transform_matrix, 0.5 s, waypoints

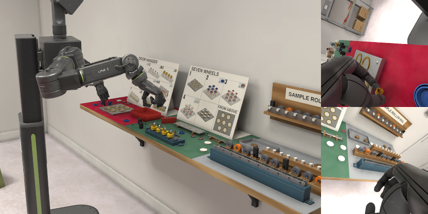R 330 -531 224, 0 -1 -100, 91 -42 0, 12, tips 14 22 91, 14 57 92, 6 36 62, -8 34 55, -18 33 50. L 335 351 21, 32 -5 -95, 14 99 -1, 3, tips 13 -28 105, 13 -51 106, 6 -37 57, -8 -35 51, -18 -34 46. Base. Camera -188 -1932 640, 35 90 -27, 93 -36 1
right matrix: 0.424 0.906 -0.001 0.330 0.906 -0.424 -0.005 -0.531 -0.005 0.001 -1.000 0.224; gripper: 0.012; thumb: 0.014 0.022 0.091; index: 0.014 0.057 0.092; middle: 0.006 0.036 0.062; ring: -0.008 0.034 0.055; little: -0.018 0.033 0.050
left matrix: -0.936 0.143 0.322 0.335 0.133 0.990 -0.052 0.351 -0.326 -0.005 -0.945 0.021; gripper: 0.003; thumb: 0.013 -0.028 0.105; index: 0.013 -0.051 0.106; middle: 0.006 -0.037 0.057; ring: -0.008 -0.035 0.051; little: -0.018 -0.034 0.046
base: 0.000 0.000 0.000

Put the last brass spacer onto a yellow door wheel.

right matrix: 0.424 0.906 -0.002 0.330 0.906 -0.424 -0.004 -0.532 -0.004 0.000 -1.000 0.224; gripper: 0.013; middle: 0.006 0.036 0.061; ring: -0.008 0.034 0.056; little: -0.017 0.032 0.050
left matrix: -0.986 0.143 -0.086 0.322 0.143 0.990 0.010 0.354 0.086 -0.003 -0.996 0.021; gripper: 0.000; thumb: 0.013 -0.034 0.104; index: 0.014 -0.045 0.104; middle: 0.006 -0.036 0.057
